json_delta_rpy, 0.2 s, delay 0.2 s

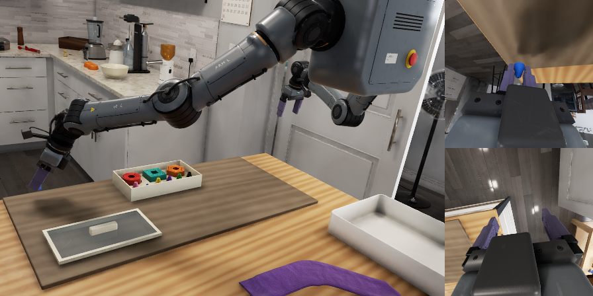R 567 -377 184, 20 -5 -98, 0 -100 5, 94. L 511 717 70, 22 42 -88, -88 47 0, 22. Base. Camera -602 975 608, 72 -61 -34, -61 -78 11

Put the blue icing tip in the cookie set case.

{"left": {"position": {"x": -13.0, "y": -41.3, "z": 4.2}, "rotation": {"roll": -0.1, "pitch": -0.1, "yaw": 3.9}, "grip": 0.17}}
